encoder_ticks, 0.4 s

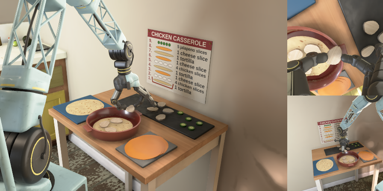R joints -21 29 -15 108 1 37 55, 706 70 933, 11 -10 -99, 67 -73 15, 32, tips 0 -30 158, 30 109 168, 0 25 160, -30 109 168. Torso joints 458. Base. Camera -273 -534 1496, 80 44 -40, 49 -87 2
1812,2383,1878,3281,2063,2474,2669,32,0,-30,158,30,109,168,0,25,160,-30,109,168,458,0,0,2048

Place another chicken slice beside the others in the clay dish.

1677,2365,1758,3382,2055,2453,2971,17,0,-27,157,30,108,168,0,22,158,-30,109,168,458,0,0,2048
